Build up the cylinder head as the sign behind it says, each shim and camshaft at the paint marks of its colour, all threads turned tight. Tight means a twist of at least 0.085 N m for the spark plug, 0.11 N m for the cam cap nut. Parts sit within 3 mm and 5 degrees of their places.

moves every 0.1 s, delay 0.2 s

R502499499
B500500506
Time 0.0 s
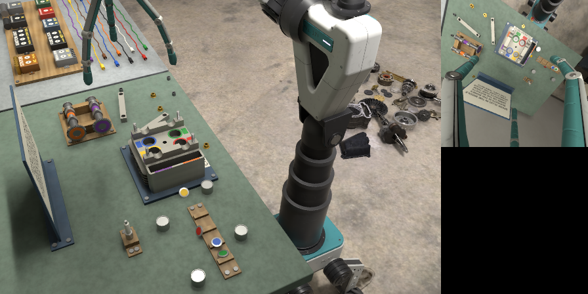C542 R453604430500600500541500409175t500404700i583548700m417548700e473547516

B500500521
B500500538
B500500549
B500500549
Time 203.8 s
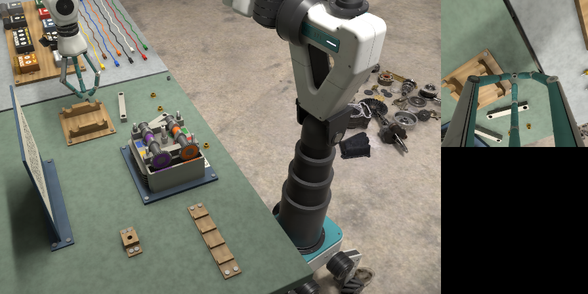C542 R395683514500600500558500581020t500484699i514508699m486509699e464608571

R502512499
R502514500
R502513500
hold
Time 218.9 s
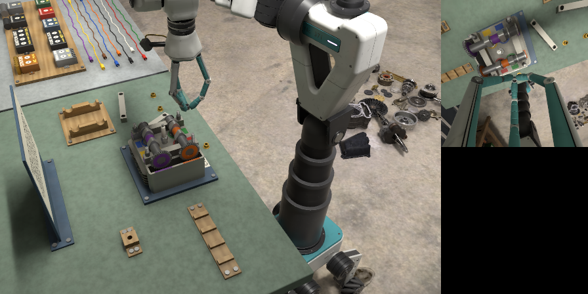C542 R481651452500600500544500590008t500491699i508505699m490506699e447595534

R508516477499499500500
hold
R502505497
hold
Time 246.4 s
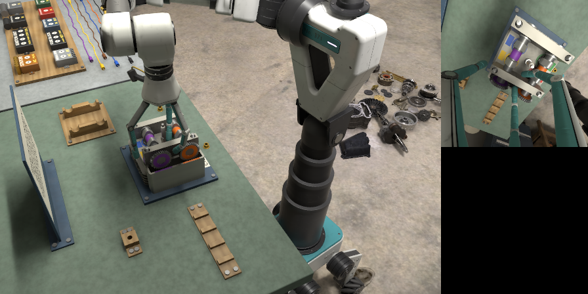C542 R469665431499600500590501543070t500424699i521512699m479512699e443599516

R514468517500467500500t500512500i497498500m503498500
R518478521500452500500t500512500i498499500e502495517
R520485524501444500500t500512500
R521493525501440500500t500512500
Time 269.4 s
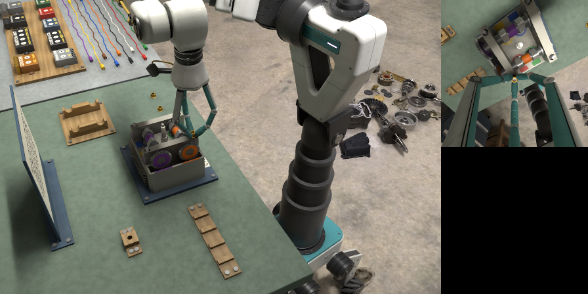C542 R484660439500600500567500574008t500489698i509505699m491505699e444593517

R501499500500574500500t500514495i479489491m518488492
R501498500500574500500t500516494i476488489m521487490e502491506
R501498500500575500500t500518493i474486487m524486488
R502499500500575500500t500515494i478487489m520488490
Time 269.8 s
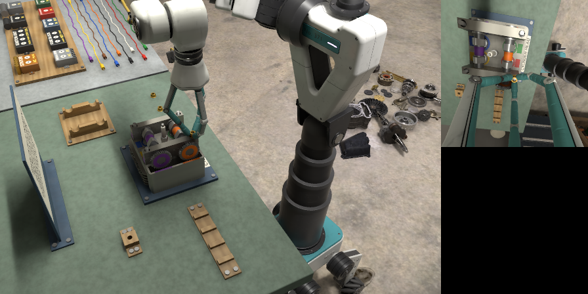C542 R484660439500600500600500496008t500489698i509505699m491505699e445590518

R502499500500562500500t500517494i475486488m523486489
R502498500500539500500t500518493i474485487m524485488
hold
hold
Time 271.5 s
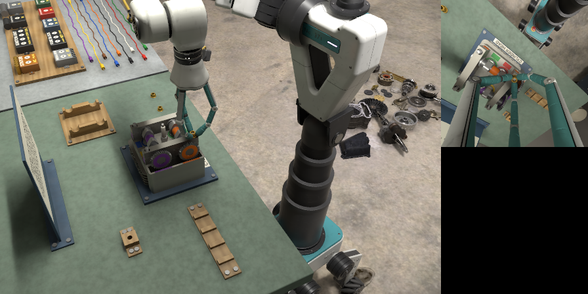C542 R484660439500600500556500417011t500488698i510506700m489506700e446587518

R502499500500430501500t500497500i502501500m499502500e498509501
R502499500500429501500t500499500i501500500
R501499500500429500500i503501500m499501500
R501499499500429500500t500499501m499500500
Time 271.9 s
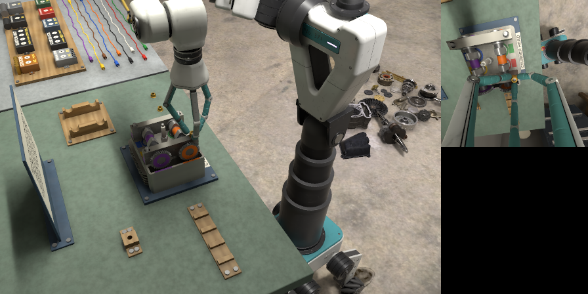C542 R484660439500600500599500484017t500485698i512508700m487508699e445590518

R501499499500429500500m499500500
R502499499500429500500e498509501
R502499500500429500500t500499500
R501499500500429500500
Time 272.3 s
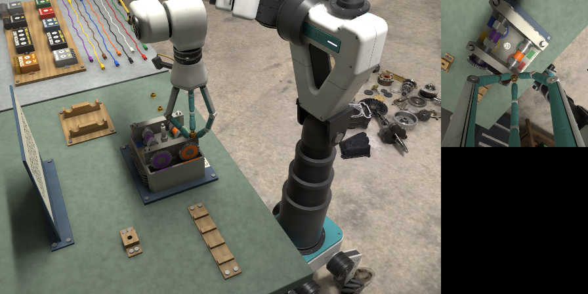C542 R484660439500600500578500562020t500484699i515509700m486508700e444593517

R501498500500429500500e499507503
R502499500500429500500
R502499500500429501500
R502500500500429500500
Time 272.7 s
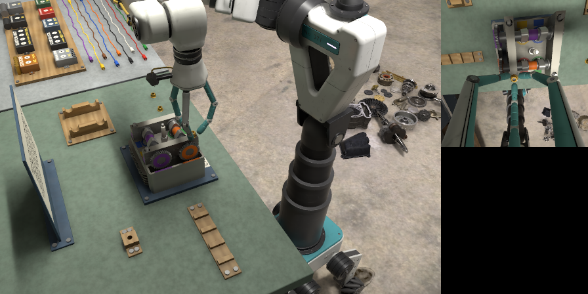C542 R484660439500600500517500599021t500483699i515509700m485508700e444596517

R501499499500429500500
R501499499500429500500e499508503
R502499500500429500500
R502499500500429500500
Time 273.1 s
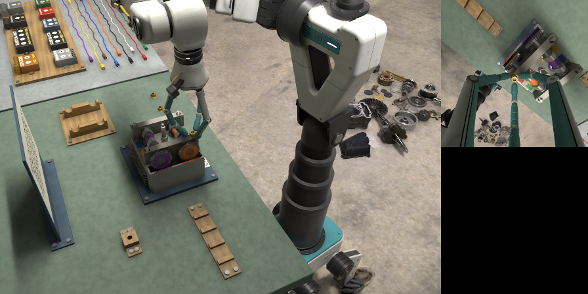C542 R484660439500600500431500572021t500483699i515509700m485508700e443599516

R502499500500429500500
R501499499500429500500e499509503
R501499500500429500500
R502499500500428500500
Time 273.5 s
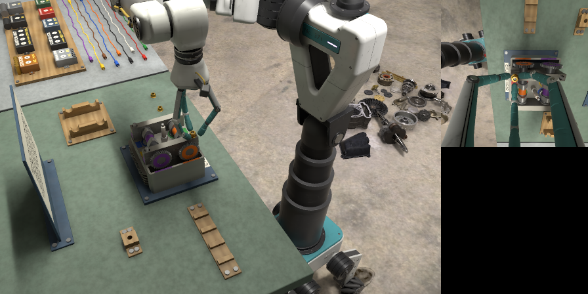C542 R484660439500600500400500508021t500483699i515509700m485508700e443601515

R502499500500428500500e500507502
R502499499500432500500
R501499499500452500500
hold
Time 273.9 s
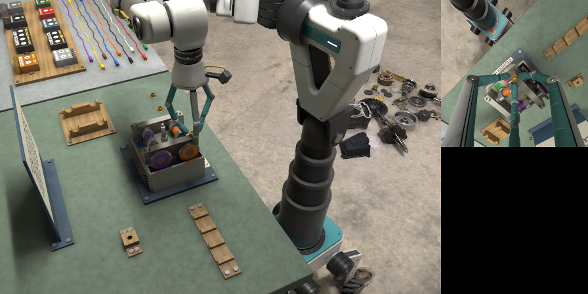C542 R484660439500600500427500431021t500483699i515509700m485508700e443604515

hold
hold
hold
hold
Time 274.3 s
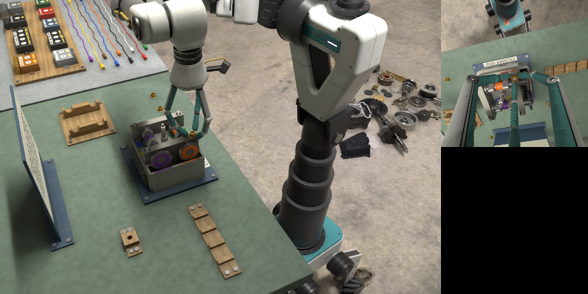C542 R484660439500600500472500404021t500483699i515509700m485508700e443605515

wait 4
R501500499500502500500t500505500i495497500m504497500
R501500499500505500500
R502499500500508500500i495497500m504498500
R502499500500512501500t500505500i495497500m505498500
R502499500500531501500i499500500m505498500
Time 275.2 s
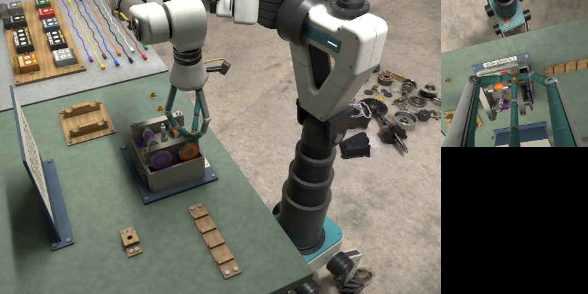C542 R484660439500600500469500405013t500487699i511506700m489506700e443605515

R501499500500552500500t500501500i497498499m502499499e501494505
R501499500500567500500t500507497i487493495m510493495
R501499500500573500500t500513494i479489491m517487491
R502499500500575500500t500514494i478490491
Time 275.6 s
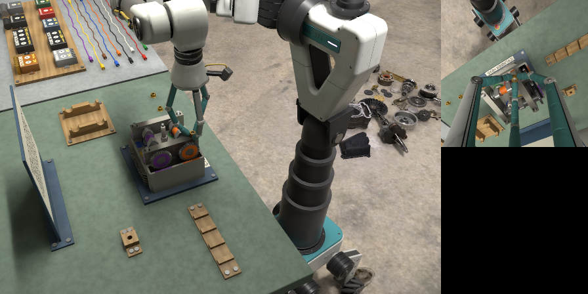C542 R484660439500600500434500425011t500488700i511505700m490507700e443604515

R502499500500576500500t500516494i476490490m519487491e501492506
R502499500500577500500t500518493i475488488m521485489
R501499500500577500500t500519492i472487487m524484488
R501499500500577500500
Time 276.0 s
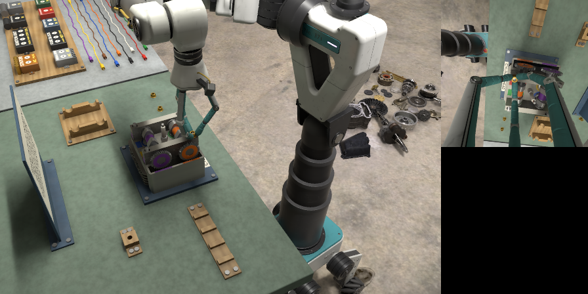C542 R484660439500600500400500503008t500489699i510505700m491506699e443602515

R501499500500576500500e501493506
R501499500500576500500m523483488
R502499500500576500500
R502499500500576500500e502491504
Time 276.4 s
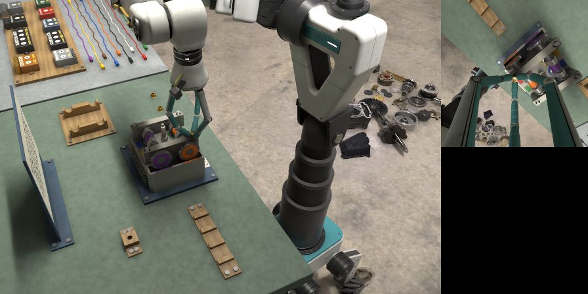C542 R484660439500600500431500573008t500489698i509505699m491506699e443599516

R502499500500576500500
R502499500500577500500
R502499500500577500500i474486488m525485488e501491506
R502499499500577500500
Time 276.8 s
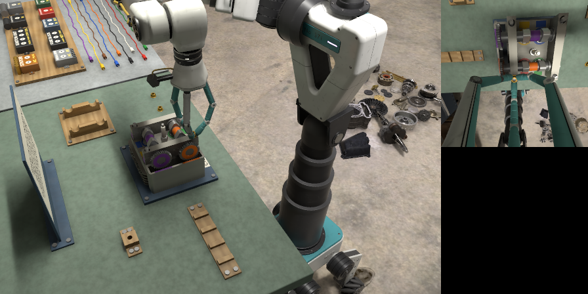C542 R484661439500600500524500597008t500489698i508505699m490504699e444596517

R502499499500576500500
R501499499500576500500e502490506
R501499500500576500500
R501499500500576500500
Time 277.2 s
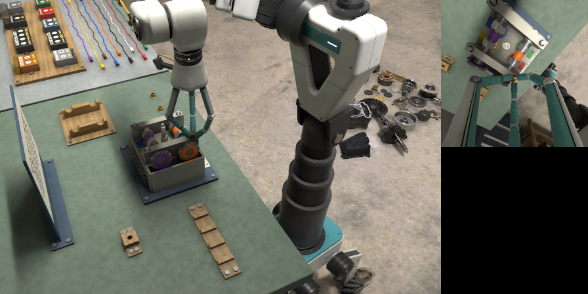C542 R484661439500600500591500542008t500489698i508505699m490505699e444593517

R501499500500576500500
R501499500500577500500m526485488e503491504
R501499500500573500500i475485487
R501499499500552500500
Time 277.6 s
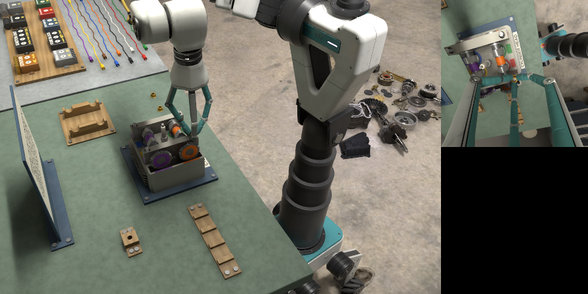C542 R484661439500600500590500456008t500490698i508506699m490505699e445590518

R501499500500528500500
Rt500512496i482489492m518489492
hold
Rt500514495i479488490m520487490
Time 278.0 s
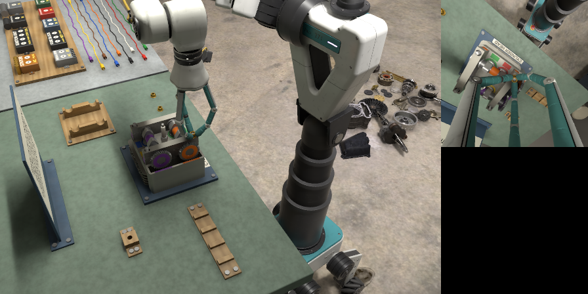C542 R484661439500600499552499415008t500490698i509505699m491505699e446587519

Rt500517494i476487489m523486489
R501499500501498500500t500509497i488493495m512493495
R501499500501495500500t500499500i500500501m500500501
R502499500500481500500i501500500m499500500
R502499500500460501500t500498500i501500500m499501500
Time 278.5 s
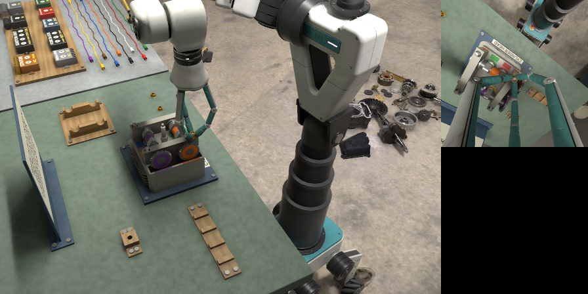C542 R484661439500600500552500415009t500489698i509505700m491506699e446587519

R502499500500441501500t500498500i502500499m499501499e498506503
R502499499500430500500t500497500i502501500m499501500
R502499499500426500500t500497500i503501499m498502499
R501499500500425500500i502501500
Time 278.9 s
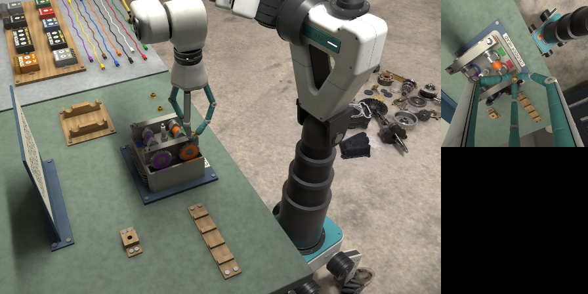C542 R484660439500600500585500448015t500486699i512507700m488507700e445588518

R501499500500425500500i503502500m498501500
R501499500500425500500e499509502
R502499499500425501500t500499501i501501500
R502499499500425501500
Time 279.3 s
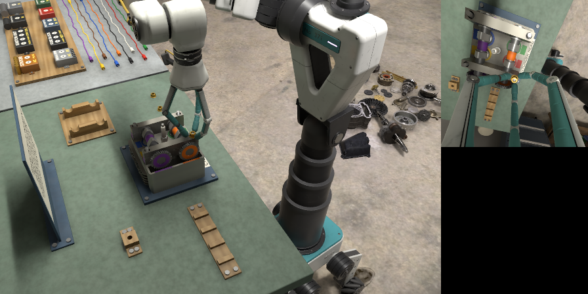C542 R484661439500600500595499532020t500484699i515508700m486509699e444592518

R502499500500425500500
R501499500500425500500e499509502
R501499500500425500500
R501499499500425500500
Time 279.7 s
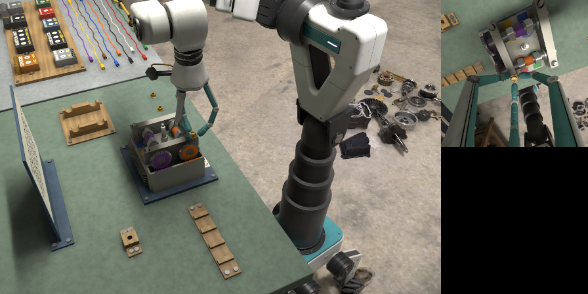C542 R484660439500600500545500589022t500483700i515509700m485509700e444595517

R502499499500425500500
R502499500500425500500e499509503
R502499500500425500500
R502499500500425500500
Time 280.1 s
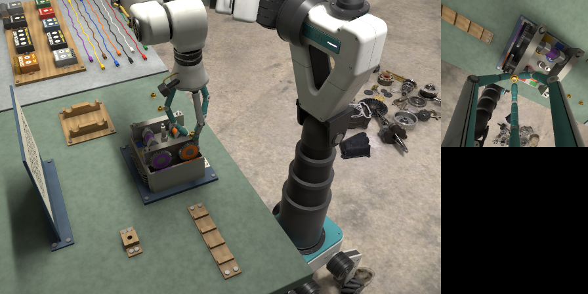C542 R484661439500600500461500592022t500483700i515509700m485509700e443598516

R501499500500425500500
R501499499500425500500e499507504
R501499500500425500500
R502499500500425500500
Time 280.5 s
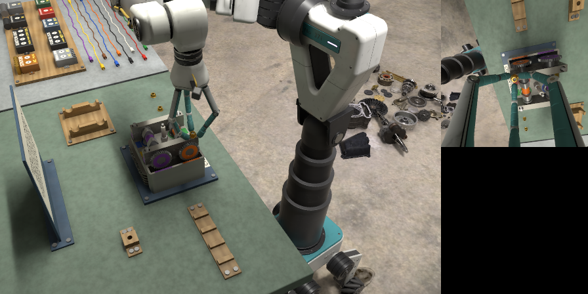C542 R484661439500600500402500518022t500483700i515509700m485509700e443601516

R502499500500425500500
R502499499500425500500
R502499499500438500500e500505501
R501499499500462500500
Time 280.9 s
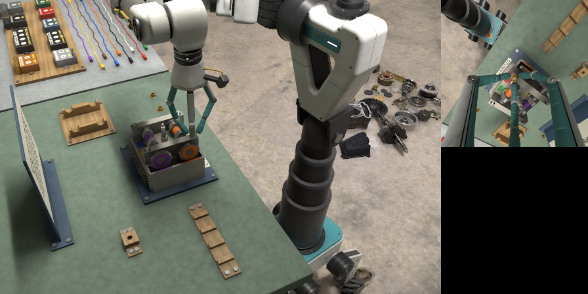C542 R484660439500600500424500435022t500483700i515509700m485509700e443603515

R501499500
hold
hold
hold
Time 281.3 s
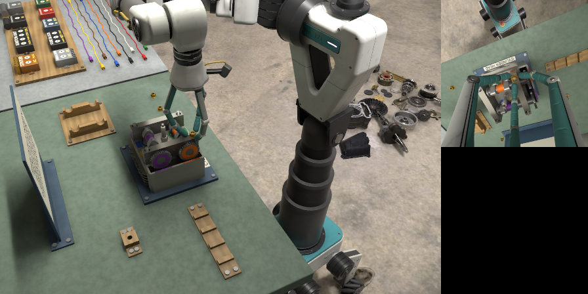C542 R484661439500600500458500409022t500483700i515509700m485509700e443605515

Rt500503500i497498500m503498500
Rt500505500i495497500m504497500
Rt500505500m505497500
Rt500505499i494497498m506497498
Rt500515494i481489492m519490492
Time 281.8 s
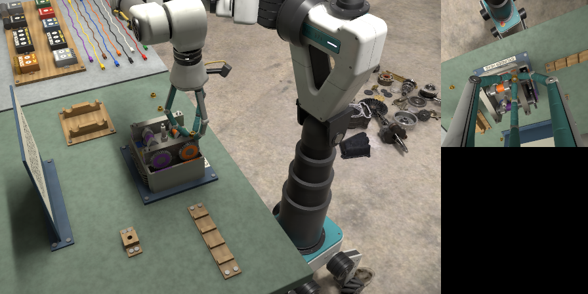C542 R484661439500600500459500409014t500487700i512507700m488507700e443605515

Rt500521491i473484487m527485487
R502499500500503501500t500519492i475486488m524486488
R502498499500523501500i475486488m524486488
R502498499500547500500i475485488m525485488
R501499499500564500500t500519492i473485487m526484487
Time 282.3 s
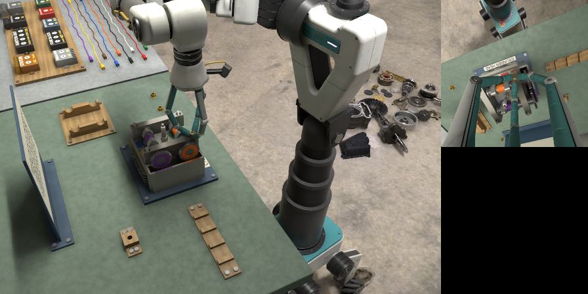C542 R484661439500600500458500409008t500490698i510506699m491505699e443605515

R501499500500571500500e501493506
R502499500500573500500t500521491i472485486m527484486
R502498500500574500500i471485485m527483486
R501498500500574500500t500522491
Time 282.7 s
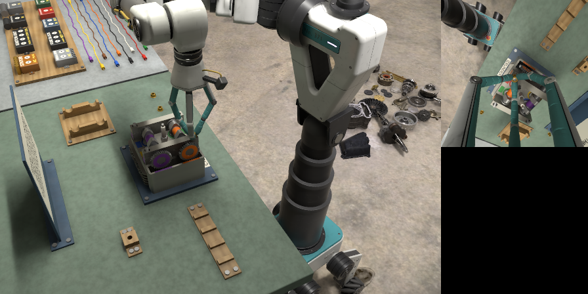C542 R484661439500600500408500461008t500490698i510505699m491505699e443603515

R501498499500574500500i469484484m528482485e501492506
R501498500500574500500t500523490m529482484
R501499500500574500500
R501499500500574500500
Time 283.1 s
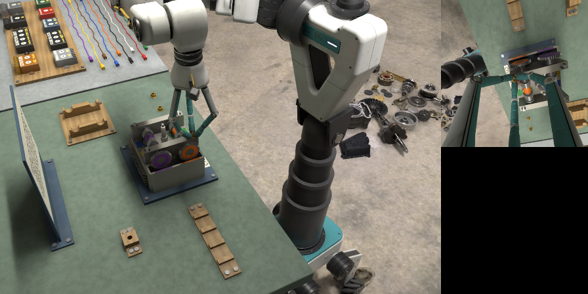C542 R484661439500600500411500545008t500490698i510505699m491505699e443601516

R501498500500574500500e502490505
R501498500500574500500i468483483m530482483
R501498500500574500500
R501499500500574500500t500524490m531481483
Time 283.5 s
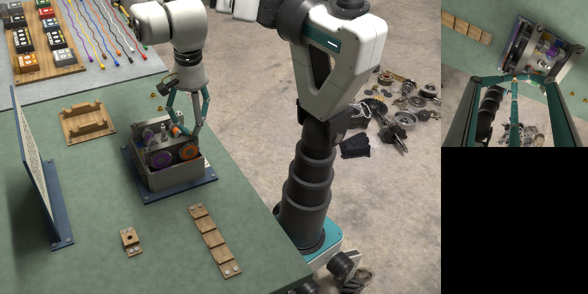C542 R484661439500600500466500594008t500490698i509505699m491505699e443598516

R501498500500574500500
R501498500500574500500e501491505
R502498500501573500500
R502498501501568500500
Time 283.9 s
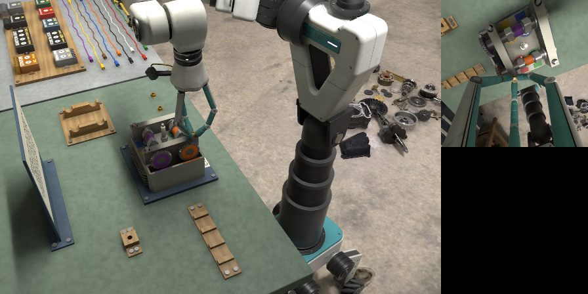C542 R484661439500600500549500587008t500490698i509505699m491505699e444595517

R502499500500561500500t500523491i469483484m530482484
R502498501500550500500e502492506
R502498501500539500500
R502498500500532500500
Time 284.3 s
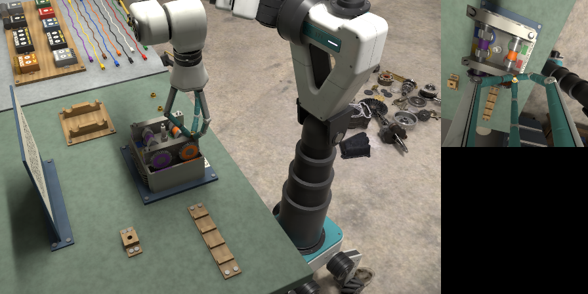C542 R484661439500600500599500517008t500490698i509505699m491505699e444593518

R502498500500528500500t500522491i470484485m529482484
R502498500500525500500
R502498501501523500500
R502498501501520500500i468487484m527480484
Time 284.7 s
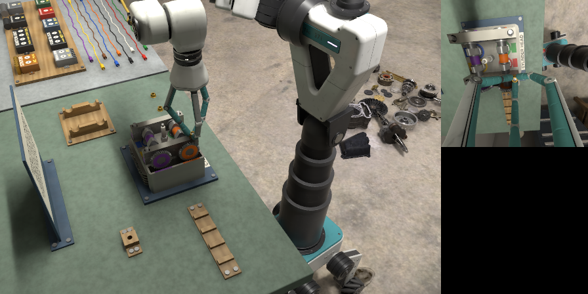C542 R484661439500600499598500479008t500490698i510504699m492506699e445590518

R502499501500516500500
R502498501500512501500i467488484m526478484
R502498501500509501500
R502498500500508500500i465488483m527476483
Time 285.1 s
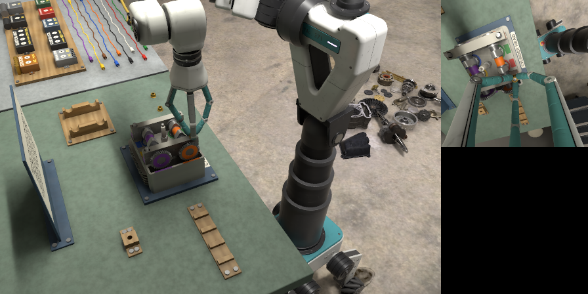C542 R484661439501600500590499457008t500490698i511503699m493507698e445590518

R502498500500507500500
R502498501500507500500i465489483m526476484
R502498500500507500500
R502498500500507500500m525475484
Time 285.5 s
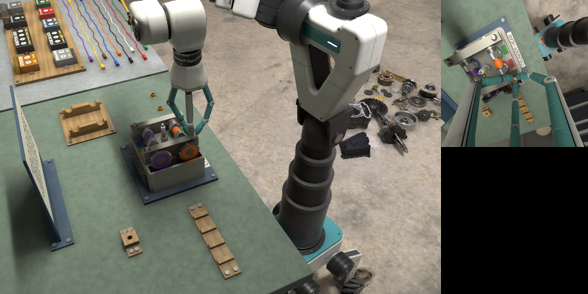C542 R484661439500600500586500449008t500490698i511503699m493507699e445589518

R502498500500507500500
R502498500500507501500i464490483m525474484
R502498500500507501500
R502498500500507501500
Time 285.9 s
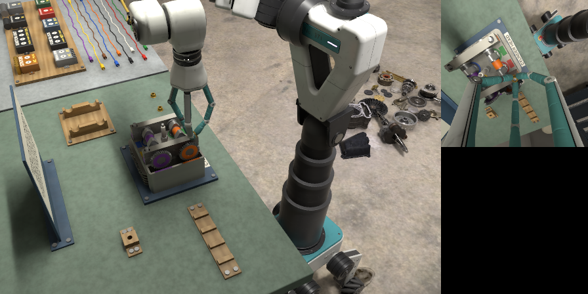C542 R484661439501600500581499442008t500490698i511503699m493507699e445589518

R502498500500507500500i464492483m524473484
R502498500500507500500
R502498500500507500500
R502498500500507500500t501522491i463492483m524472483
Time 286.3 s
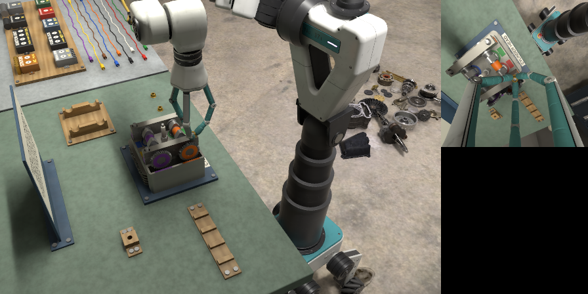C542 R484661439500600500577500436008t500490698i511504699m493507699e445589518

R502498500500507500500
R502498500500507500500t501523491i462493483m523471483
R502498500500508500500
R502498500500508500500
